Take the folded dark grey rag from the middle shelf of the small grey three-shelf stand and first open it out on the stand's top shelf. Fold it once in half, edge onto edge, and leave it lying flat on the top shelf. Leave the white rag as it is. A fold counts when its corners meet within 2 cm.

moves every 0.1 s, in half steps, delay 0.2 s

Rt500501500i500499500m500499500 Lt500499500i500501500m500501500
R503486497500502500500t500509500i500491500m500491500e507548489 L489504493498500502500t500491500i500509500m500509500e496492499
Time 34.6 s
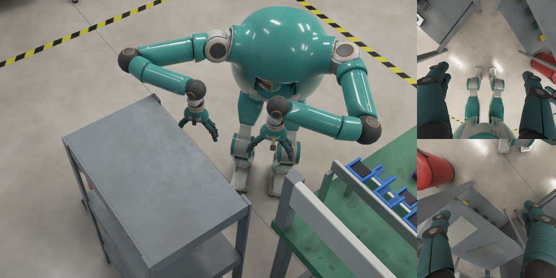C551 R494856547500600501599500483126t500425646i512574647m488574647e433802589 L559839511500600500401500517126t500575645i512426647m488426647e631797502

R504466493498508500500t500512500i500488500m500488500e511560480 L471510483491502504500t500488500i500512500m500512500e488480499
R505442489496514499500t500511499i500489499m500489499e505494479 L449518470484504509500t500489500i500511500m500511500e473484500
R507416485496520501500t500508499i500490499m500490499e500430473 L431526460477506511500t500492500i500511500m500511500
R510402482494524501500t500506500i500489500m500489500e504414472 L424530456474510515500t500494500i500511500m500511500
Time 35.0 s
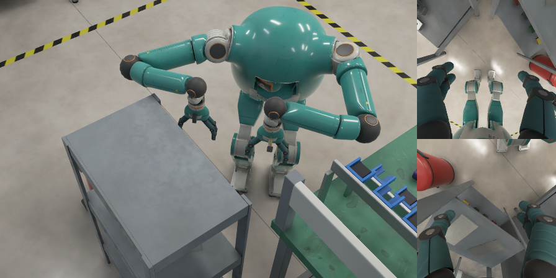C551 R495852546500600500598500481114t500433646i512565647m488565647e434809587 L556840509499600497402499517115t500567646i512435647m488435647e629795501

R510400482494524499500t500506500i500488500m500488500e508428473 L422530455474514515500t500494500i500511500m500511500
R510400482495524497500t500506500i500489500m500489500e510438474 L425528458474520515500t500494500i500511500m500511500
R511402480495524497500t500507500i500495500m500495500e513442472 L433526462474524515500t500493500i500504500m500504500e474526504
R512402476493526496500t500508500i500496500m500496500e514440475 L442524466476526513500t500492500i500504500m500504500e481530504
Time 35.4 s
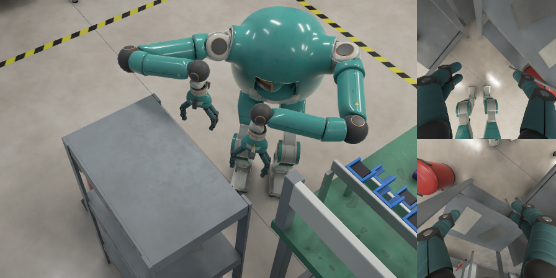C551 R497829542499600495593499463089t500444646i512550647m488550647e435794582 L538847498487597478404493527090t500556646i512450647m488450647e620797502

R511404470491530494500i500499500m500499500e515442481 L448522469479528512500t500492500i500503500m500503500
R509404463490532491500t500504501i500492500m500492500e517448479 L449518470481530512500t500499500i500504500m500504500
R510408457486536489500t500501500i500499500m500499500e517456479 L451520472481534512500t500490499i500513499m500513499
R510414449485538484500t500502500i500498500m500498500e516460483 L449522470478536514500t500498500i500501500m500501500
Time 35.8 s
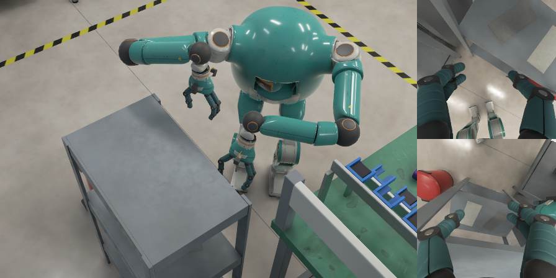C551 R499808536501599489583493444076t500452646i512545647m488545647e438781576 L525851490473590466412491547076t500548646i512455647m488455647e615801503

R511420445484538482500t500513498i500492499m500492499e516466483 L448520468476538513500t500494500i500503500m500503500
R509422445481540483500t500502500i500502500m500502500e517472479 L448522466476540513500t500502500i500495500m500495500
R509422445481540483500e519470480 L449522464476540513500i500496500m500496500
R511422445484538482500e521466480 L450518460478540514500
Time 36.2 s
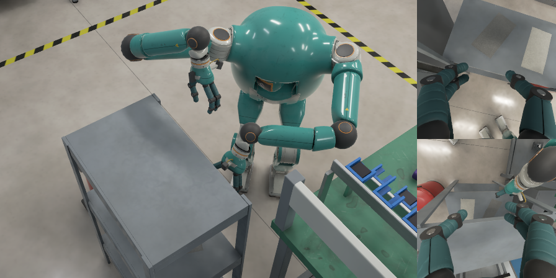C551 R501790524508597477562477425062t500459645i512539646m488539646e442772572 L513856484455581463430494571066t500543646i512460647m488460647e614805504

R508424446484540482500t500498500i500502500m500502500e524468477 L451516454480540514500
R508426446481540483500e525466479 L457514447482540516500
R510426447481538483500e526462483 L460514444482540516500
R509432451485534484500e526466483 L465510445484536515500
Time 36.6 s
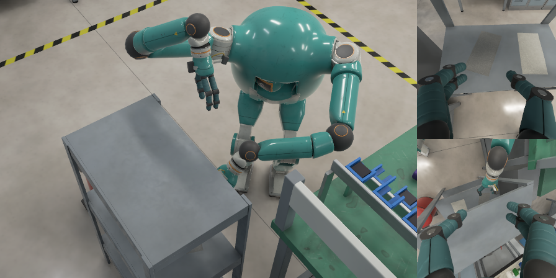C551 R504772512511592463532461414071t500455646i512544647m488544647e447765567 L502860474437570467455501589071t500545646i512456647m488456647e612810504

R505444460487528487500 L470506450487530513500
R506456466488524491500 L477504458489524512500
R506466475491518494500 L482504469490518510500
R504476484495512495500 L488504481492512506500
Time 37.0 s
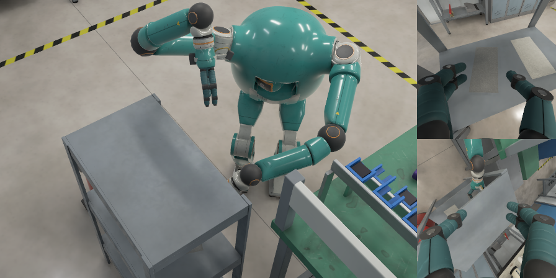C551 R506759502510586450506450414071t500455646i512544647m488544647e452758563 L494861463423560478478508597071t500545646i512456647m488456647e607813507

R500488492497506497500
L498500498498502500500
hold
hold
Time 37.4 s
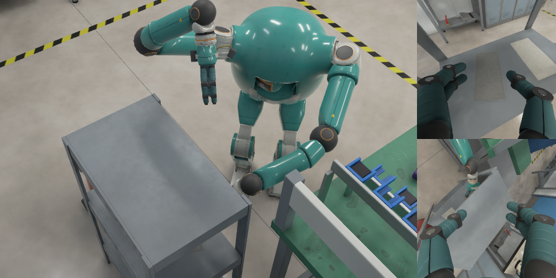C551 R506754498508584447498447415071t500455646i512544647m488544647e455756560 L492862460419556481485511598071t500545646i512456647m488456647e602818509

R500504500 L500504500
R500516500e503528480 L500516500e500514498
R500532498502500500500e507554463 L500534500502500500500e503534495
R499548494e507568459 L500548500e504548493
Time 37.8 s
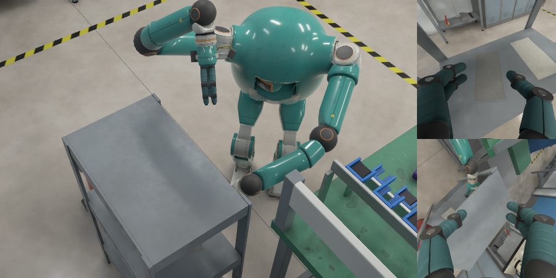C551 R506755498508584446498446416071t500455646i512544647m488544647e455756561 L492862459419556481485511598071t500545646i512456647m488456647e602818510

R501554496e503570468 L500554500e503554495
R500548500e499556479 L500548500e504548493
R500538502e498542489 L500538500e505542489
R500534500e497536493 L498534498e507540487
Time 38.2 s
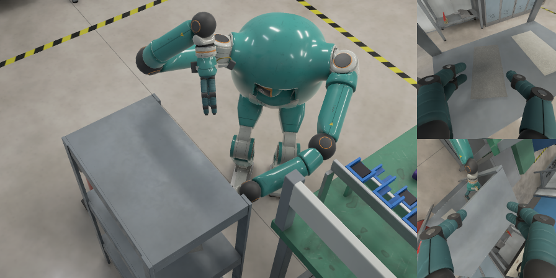C551 R506766498508584447498447415071t500455646i512544647m488544647e456769553 L492873460419556482485510598071t500545646i512456647m488456647e602828509

R500540500e495538495 L500540498e507546487
R500540502e495538497 L500538498e509544486
R501530504e499532496 L500526500e510538482
R501514504e503522495 L500512500e512528484
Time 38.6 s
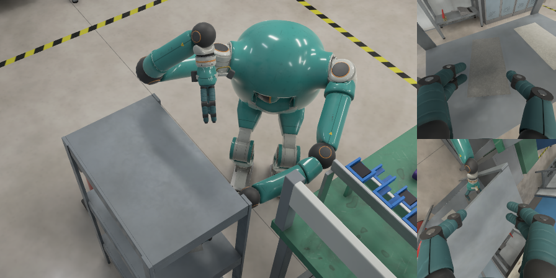C551 R506774498508584447498447415071t500455646i512544647m488544647e455779551 L492882459419556482485510598071t500545646i512456647m488456647e603837506

R502502502 L500500500498500500500
R502498502
hold
hold
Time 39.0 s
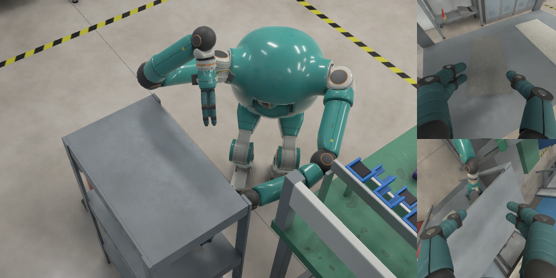C551 R506777498508584447498447415071t500455646i512544647m488544647e456783550 L492884459419556482485511598071t500545646i512456647m488456647e605843503

hold
R500500500
R500500500498500500500
L500502500
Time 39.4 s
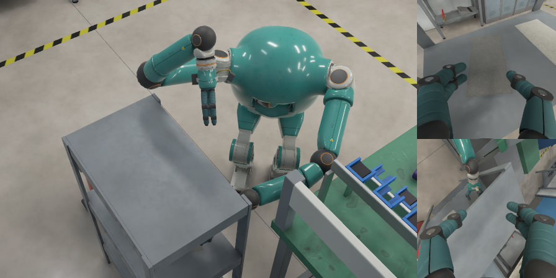C551 R506777498508584447498447415071t500455646i512544647m488544647e456783550 L492884459419556481485511598071t500545646i512456647m488456647e605843503

hold
hold
hold
L500520500502500500500
L500538502
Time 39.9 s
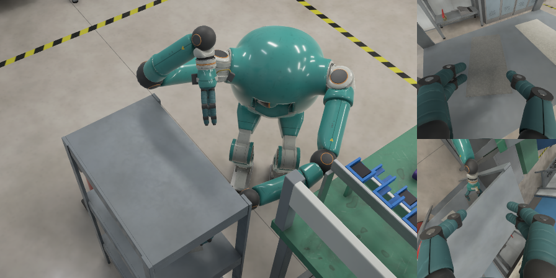C551 R506777498508584446498446416071t500455646i512544647m488544647e455783550 L492884459419556481485511598071t500545646i512456647m488456647e605843503

L500546502502500502500
L500542502502498502500
L500526500
hold
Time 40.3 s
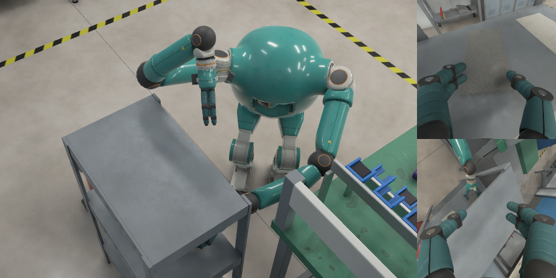C551 R506777498508584446498446416071t500455646i512544647m488544647e455783550 L492891460419556482485510598071t500545646i512456647m488456647e604847505

L500500500
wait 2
L500502500
L500504500500502498500
L500506500
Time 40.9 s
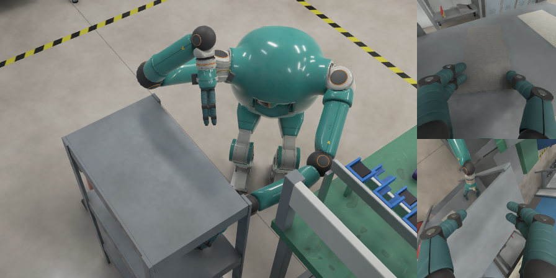C551 R506777498508584446498446416071t500455646i512544647m488544647e455783550 L492894460419555482484510598071t500545646i512456647m488456647e604849506

hold
L500504500
hold
L500506500
hold
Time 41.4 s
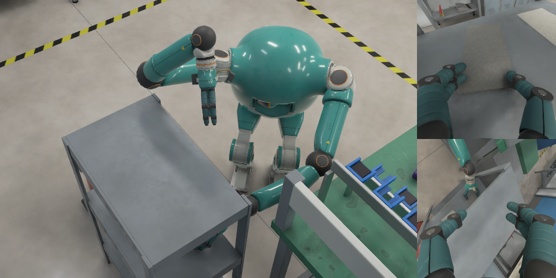C551 R506777498508584446498446416071t500455646i512544647m488544647e455783550 L492895460419556482485509598072t500545646i512456647m488456647e603849506

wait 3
L500506500500498500500
L500508498502496500500
L502508498
L502508500502500498500
L502508500502500498500
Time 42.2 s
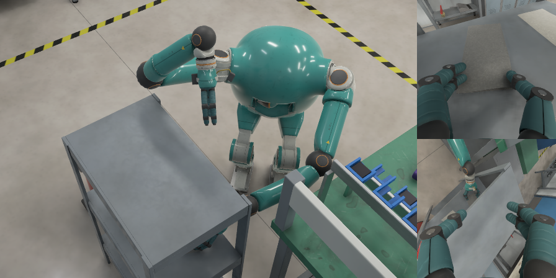C551 R506777498508584446498446416071t500455646i512544647m488544647e455783550 L492895460419556482484509598072t500545646i512456647m488456647e603849506

Lt500500499
hold
hold
Lt500492500i500508500m500508500
Lt500487501i500512500m500512500
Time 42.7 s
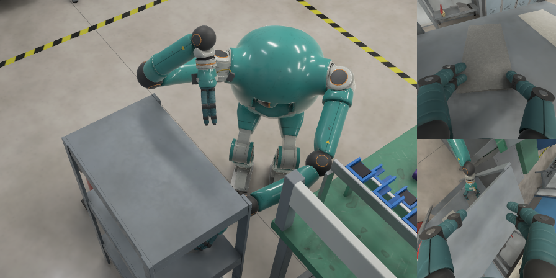C551 R506777498508584446498446416071t500455646i512544647m488544647e455783550 L492895460419556482484508598071t500545645i512456647m488456647e603849506

L502508500500500498500t500488501i500512500m500512500
L502508500500502498500t500495500i500505500m500511500
L502508502500502500500t500497500i500504500m500505500
L502508502500502500500m500505500
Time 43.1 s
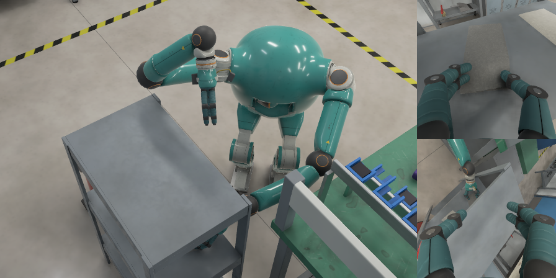C551 R506777498508584446498446416071t500455646i512544647m488544647e455783550 L492895459419556481484510598051t500533646i512467647m488463647e603849506

L502506502500502498500m500505500
L502506502498502498500
Lt500495499i500504499m500503499
L502506502498502500500t500486496i500511497m500510498
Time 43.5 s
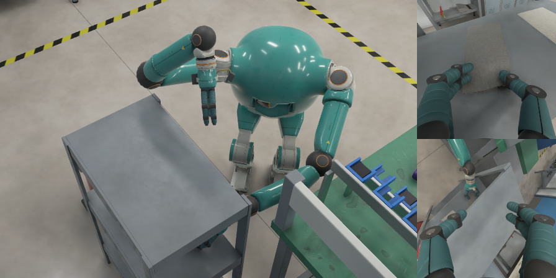C551 R506777498508584446498446416071t500455646i512544647m488544647e455783550 L492895459419556482485511598047t500532646i512470647m488465647e603849506

Lt500481494i500515496m500515497
L500506500t500489497i500509498m500511498
Lt500497500i500504500m500506499
Lt500516504i500488503m500494502
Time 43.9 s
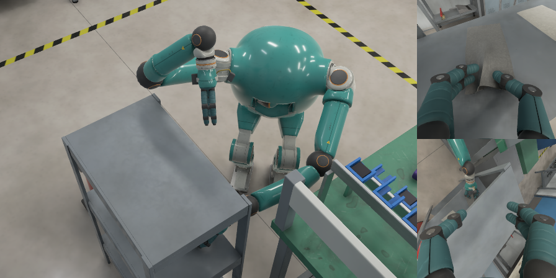C551 R506777498508584446498446416071t500455646i512544647m488544647e455783550 L492895460419556481487513598022t500516641i512481644m488474645e603849506

L500500500500500500500t500516504i500487503m500493503
Lm500492503
hold
Lm500496501
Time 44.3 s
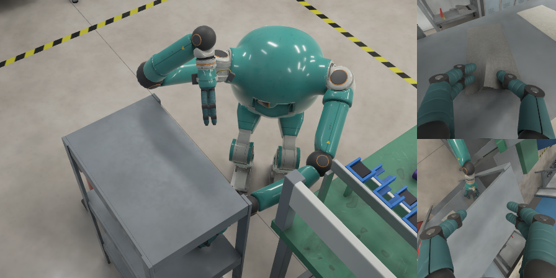C551 R506777498508584446498446416071t500455646i512544647m488544647e455783550 L492895459419556481487514598040t500529645i512473646m488471647e603849506

hold
Lt500500501i500502500m500501500
L500504500t500496501i500505500m500506500
L498506502t500495500i500505500m500507499
L497506503500502498500t500494500i500505500m500507499
L499506504498502498500t500494500i500505500m500507499
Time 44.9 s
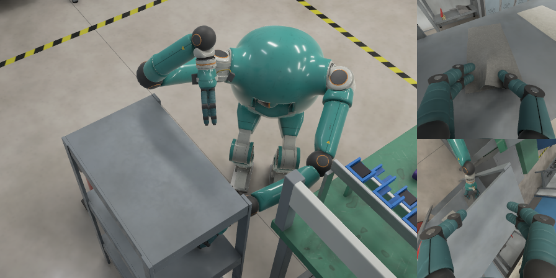C551 R506777498508584446498446416071t500455646i512544647m488544647e455783550 L492895459419555481486514598039t500528646i512473647m488470647e603849506

L500504502498502500500t500495500i500505500
L500504502496504499500t500494500i500505500m500506500
L500504502496504499500t500494500i500505500m500506500
L500504502497504497500t500494500i500505500m500506500
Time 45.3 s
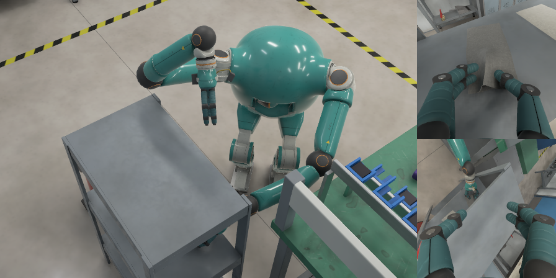C551 R506777498508584446498446416071t500455646i512544647m488544647e455783550 L492895460419556481488515598028t500522646i512479647m488475647e603849506

L500504502497504497500t500494500i500505500m500506500
L500502502494504499500t500494500i500505500m500507500
L502504502494504499500t500494500i500505500m500507499
L500504500494506499500t500494500i500505500m500507499
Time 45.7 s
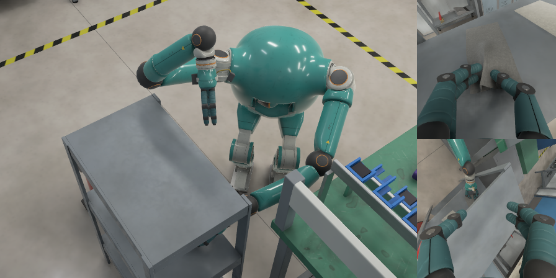C551 R506777498508584446498446416071t500455646i512544647m488544647e455783550 L492895460419556482491519598016t500514646i512485647m488478647e603849506

L500504502492506498500t500494500i500506500m500507499
L500504502490506498500t500494500i500506500
Lt500494500i500506500m500506500
L500502500498502498500t500493499i500507499m500507499
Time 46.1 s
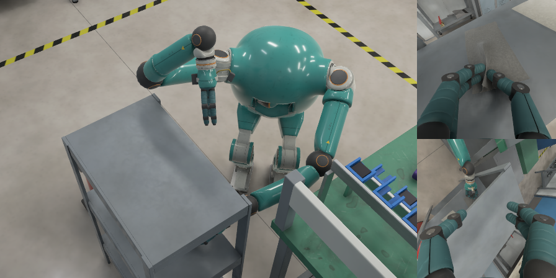C551 R506777498508584446498446416071t500455646i512544647m488544647e455783550 L492895460419556481495525597004t500508646i512490647m488484647e603849506

Lt500497498i500509498m500502499
L500504502t500488494i500511495m500509496
Lt500477488i500519491m500517493
Lt500468480i500525486m500524489
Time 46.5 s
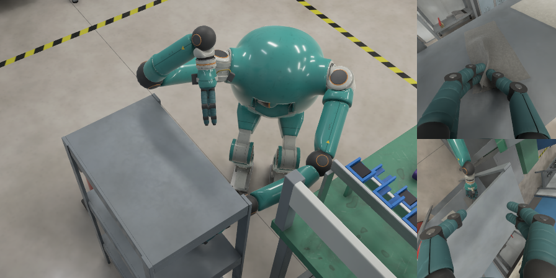C551 R506777498508584446498446416071t500455646i512544647m488544647e455783550 L492895460419556481497527596003t500508647i512491649m488485647e603849506

Lt500468479i500526486m500523489
hold
Lt500469480m500521490
L501498504500496498500t500472483i500523488m500518492
L499492512503488497500t500474485i500521489m500516493
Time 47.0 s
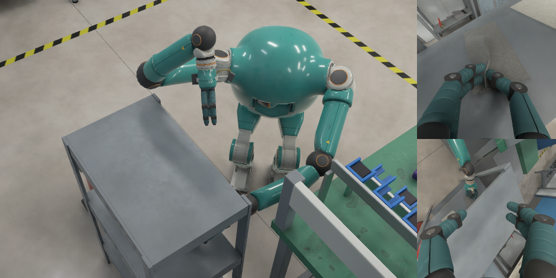C551 R506777498508584446498446416071t500455646i512544647m488544647e455783550 L492895460419556481497527596000t500507647i512491648m488489646e603849506

L495484521505480495500t500476486i500520490m500514494
L494474527506474493500t500477488i500519491m500513495
L495468530506470493500t500478488m500512495
L494464534506468493500t500479489i500518492
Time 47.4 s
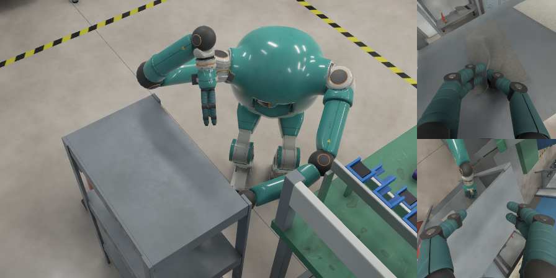C551 R506777498508584446498446416071t500455646i512544647m488544647e455783550 L491893463422558476489526596000t500507647i512491648m488489646e604845504

L495462538506466491500
L500460545508464492500m500511495
L509458551508464494500t500480490m500511496
L519458562509470496500i500517493
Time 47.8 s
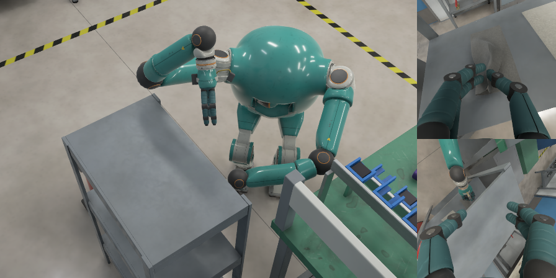C551 R506777498508584446498446416071t500455646i512544647m488544647e455783550 L491886470434564461469523592000t500507647i512491648m488489646e603843504

L529458568511476496500
L538462568513480499500
L538464568513482499500
L539466571513482499500e500502500
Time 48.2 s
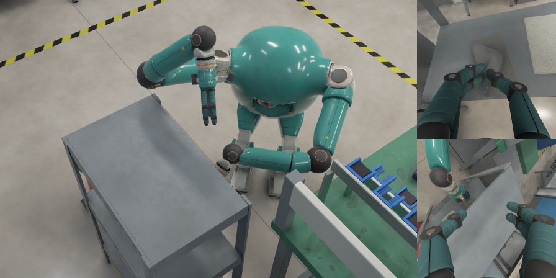C551 R506777498508584446498446416071t500455646i512544647m488544647e455783550 L495876483446569452449518584000t500507647i512491648m488489646e600840504

L534468565511484498500
L527476551508488500500
L519482535506492499500
L509492516
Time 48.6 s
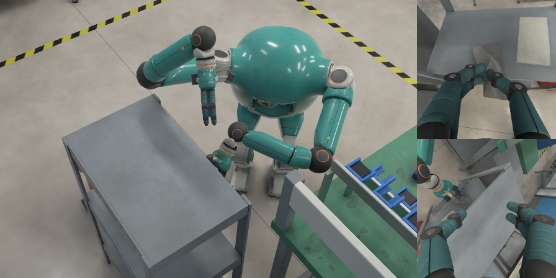C551 R506777498508584446498446416071t500455646i512544647m488544647e455783550 L503868497452573451438512578000t500506647i512491648m488488646e601840504

hold
hold
hold
hold
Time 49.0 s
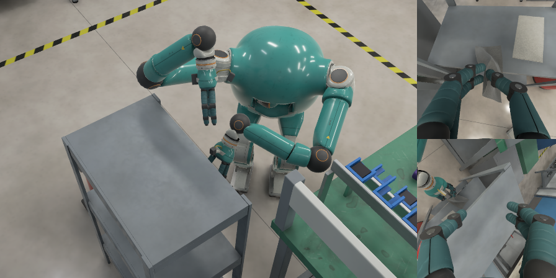C551 R506777498508584446498446416071t500455646i512544647m488544647e455783550 L506866502454574452436509576000t500506647i512491648m488488646e600839504

hold
hold
hold
hold
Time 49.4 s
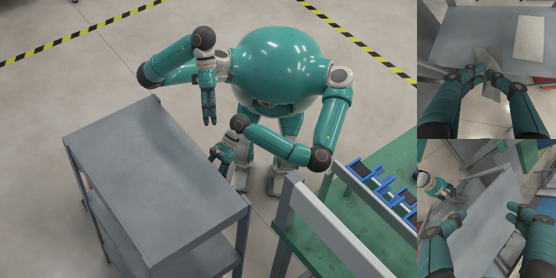C551 R506777498508584446498446416071t500455646i512544647m488544647e455783550 L505866502454574452436510576000t500506647i512491648m488488646e600839504

hold
hold
hold
R500494500 L500496500
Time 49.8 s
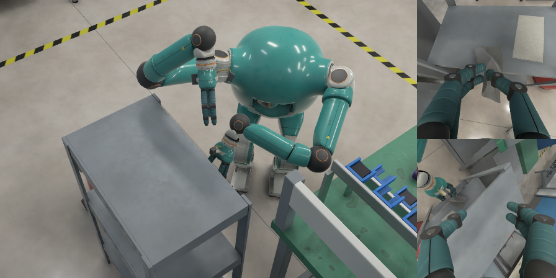C551 R506777498508584446498446416071t500455646i512544647m488544647e455783550 L505866502454574452436510576000t500506647i512491648m488488646e600839504

R500486502e502486502 L500486500e504480501
R502476502e501476506 L500476502e505464503
R501468504e501470506 L500468502e505454505
R500464502e503466505 L502464500e507450506
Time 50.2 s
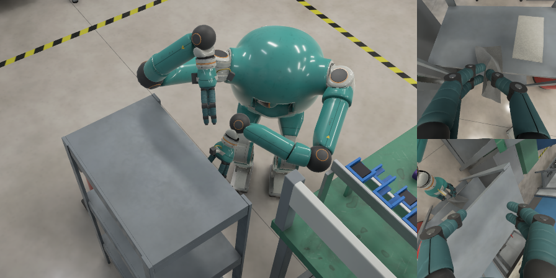C551 R506776498508584446498446416071t500455646i512544647m488544647e456782550 L505866502454574452436510576000t500506647i512491648m488488646e600838504

R500456500e505460505 L500456498e507444506
R500448500498500500500e510456502 L500448500e505442507
R500448500e510456502 L500448502e503442507
R500456500e505458505 L500456500e505448505
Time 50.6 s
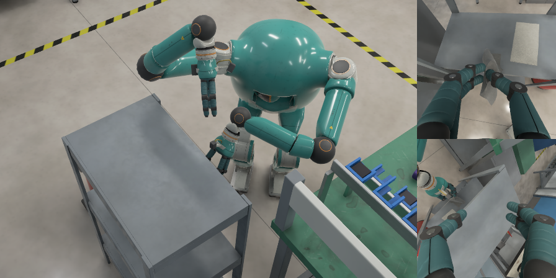C551 R506767499508584446498446416071t500455646i512544647m488544647e457774552 L506856502454574451436510576000t500506647i512491648m488488646e601826505

R500462498e505460505 L500460500e505454505
R500464498e503462505 L500464500e505456505
R500462500e503462503 L500462500e503454505
R500458500e505460503 L500458500e503454505
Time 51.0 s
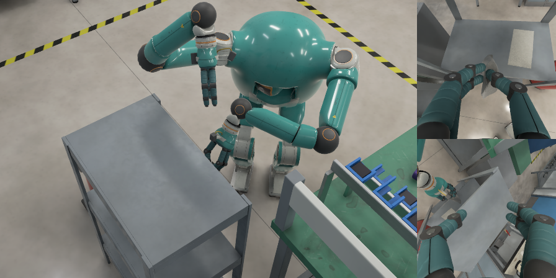C551 R506756499509584446498446416071t500455646i512544647m488544647e458765552 L506846502454574452436510576000t500506647i512491648m488488646e602814506

R500460500e505460503 L500460500e503456505
R500462500500500502500e503462505 L500462500e503456505
R500464500e503462505 L500464500e503456505
R500460500e503462503 L500460498e503454505
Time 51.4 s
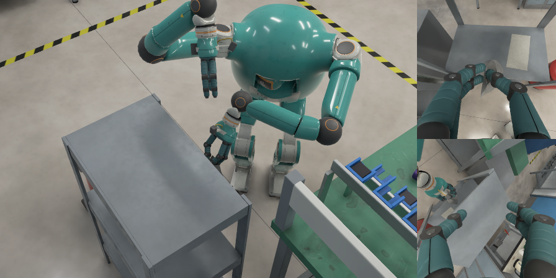C551 R506748499509584446498446416071t500455646i512544647m488544647e459756553 L506838502454574452436510576000t500506647i512491648m488488646e602804508

R500458500e503462503 L500458498500500502500e503454505
R500456500e503460503 L500456500e503452505
R500456500e503458505 L500456500e501450506
R500454502e503456505 L500456500e501448506
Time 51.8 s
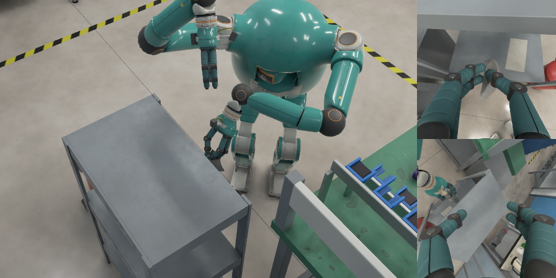C551 R506738499508584446498446416071t500455646i512544647m488544647e460748554 L505828502453574451436509576000t500506647i512491648m488488646e603794509

R500456502e503458505 L500458500498500500500e501448506
R500458500e503460505 L500458500e501448506
R500460500e503460505 L500458500e502450509
R502456500498500500500e503458507 L500456500e504448509
